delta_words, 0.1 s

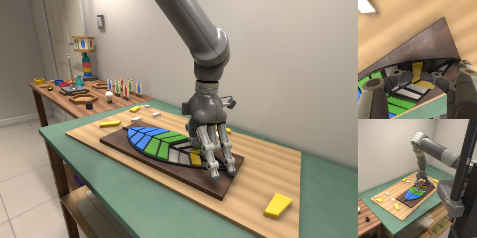R 82 298 465, 2 100 -4, 39 -4 -92, 14, tips 0 -21 158, 30 107 171, 0 16 161, -30 122 159. Base. Camera 339, 2 39 92, 100 -6 0

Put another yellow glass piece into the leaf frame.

R right 0 open 3t500497500i500502499m500502500r500499501 B500500500
